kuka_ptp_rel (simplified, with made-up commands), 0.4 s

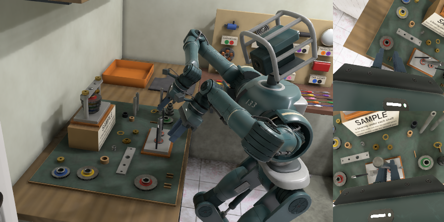R joints 127 42 -110 131 -100 85 103, 423 -166 176, 55 -16 -82, -27 -96 1, 11. L joints 123 45 -97 129 -94 85 84, 420 141 219, 56 0 -83, 0 -100 -1, 26. Torso joints 285. Base. Camera 609 1103 825, -15 -87 -46, -99 13 8

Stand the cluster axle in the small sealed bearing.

R: PTP_REL {A1 -7.69, A2 -3.32, A3 -5.74, A4 2.87, A5 -11.40, A6 -2.71, A7 9.59}
R: GRIP(0.0)
L: PTP_REL {A1 0.04, A2 0.12, A3 0.03, A4 0.10, A5 0.02, A6 0.01, A7 -0.01}
